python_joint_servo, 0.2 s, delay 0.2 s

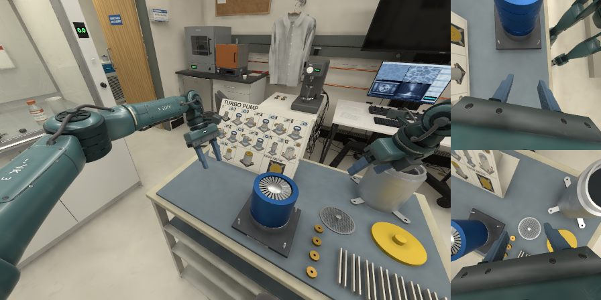R joints 101 59 -97 95 -89 71 19, 550 -296 232, 35 14 -93, 32 -95 -2, 73. L joints 92 25 -98 50 -56 91 -101, 565 155 181, -26 -38 -88, -82 57 0, 50. Torso joints 462. Base. Head 11 34. Camera 116 17 548, 81 16 -57, 20 -98 0
right.servo_j([1.768, 1.030, -1.688, 1.661, -1.562, 1.243, 0.326])
right.gripper.move(0.073)
left.servo_j([1.609, 0.435, -1.716, 0.870, -0.984, 1.584, -1.767])
left.gripper.move(0.050)
torso.move(0.462)
base.move(0.000, 0.000, 0.000)
head.move(0.200, 0.601)

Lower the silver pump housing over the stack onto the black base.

right.servo_j([1.752, 0.963, -1.702, 1.354, -1.620, 1.247, 0.399])
left.servo_j([1.609, 0.434, -1.717, 0.869, -0.985, 1.584, -1.766])
